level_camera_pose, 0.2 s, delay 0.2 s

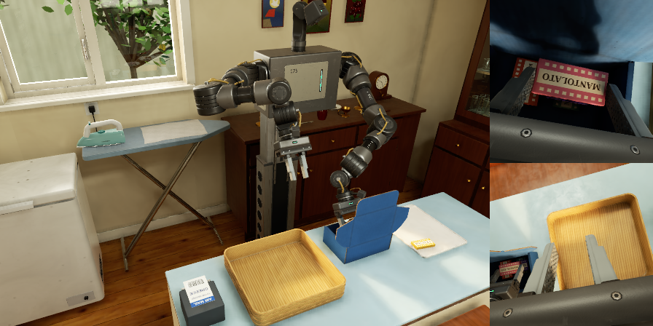R 169 565 982, 20 83 -52, -93 0 -37, 34. L 423 877 1090, 24 78 -58, -93 0 -37, 83. Base. Camera 1795, -1 47 89, 100 1 0
R542641496520583448407500463034 L606719523524578442407500463083 B500500500

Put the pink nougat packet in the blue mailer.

L606731522523578442407500463095
